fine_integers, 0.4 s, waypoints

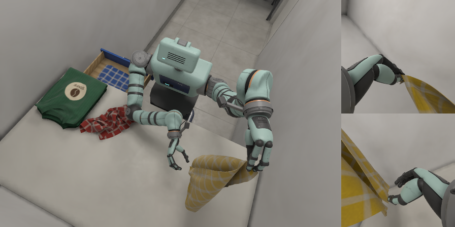R 581 203 1087, 42 86 -28, 90 -43 3, 34, tips 12 16 105, 18 63 106, 4 63 105. L 628 316 1489, 73 24 -64, -61 -19 -77, 0, tips 11 -36 104, 18 -39 105, 3 -38 105. Base. Camera 787 141 1898, -45 -9 -89, -38 92 10
58052,20273,108660,-17810,-11484,-13567,3421,1247,1613,10461,1761,6283,10569,368,6304,10544,62760,31586,148926,-18953,13871,-6487,0,1149,-3606,10395,1795,-3920,10453,335,-3840,10473,0,0,0

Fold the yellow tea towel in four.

56500,21674,108770,-19565,-10995,-14036,3443,1225,1537,10465,1750,6300,10588,348,6334,10555,62758,31567,148940,-18958,13862,-6482,0,1863,-7107,8147,1371,-1471,8937,522,-2670,9736,-9,8,2
